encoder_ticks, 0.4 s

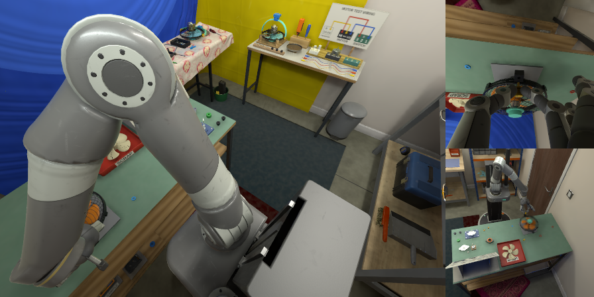R joints 9 19 69 137 -86 45 9, 391 318 142, 47 11 -88, -15 99 4, 6, tips 0 -18 176, 30 108 169, 0 11 178, -30 108 169. Torso joints 718. Base. Camera -14 100 777, 37 -46 -81, -78 -63 0
2145,2262,2833,3605,1067,2555,2154,6,0,-18,176,30,108,169,0,11,178,-30,108,169,718,0,0,2048

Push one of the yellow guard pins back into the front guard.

2125,2271,2810,3609,1039,2553,2179,0,0,-14,175,30,101,173,0,6,176,-30,101,173,718,0,0,2048
